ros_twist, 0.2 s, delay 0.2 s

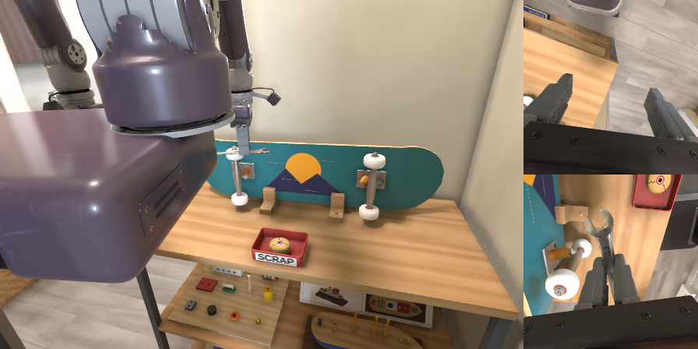R 482 -169 244, 0 0 -100, -99 -10 0, 14. L 328 150 279, 0 0 -100, 0 100 0, 94. Base. Camera -231 -328 495, 90 15 -41, 13 -99 -6

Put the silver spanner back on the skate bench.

right_twist: {linear: {x: -0.107, y: -0.215, z: -0.007}, angular: {x: 0.00, y: 0.00, z: 0.00}}
right_gripper: {position: 0.000}
left_twist: {linear: {x: 0.000, y: 0.000, z: 0.000}, angular: {x: 0.00, y: 0.00, z: 0.00}}
left_gripper: {position: 0.094}
cmd_vel: {linear: {x: 0.000, y: 0.000}, angular: {z: 0.00}}
